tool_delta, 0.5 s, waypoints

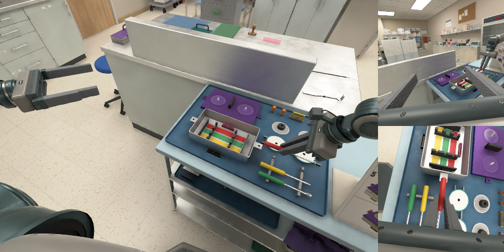R 327 510 338, -28 91 30, 49 -14 86, 15. L -284 294 437, 89 7 46, 46 -4 -89, 128. Base. Camera 601, 0 75 66, 100 0 0

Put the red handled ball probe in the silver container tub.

R639525539501499500494 L499498500 B500500500
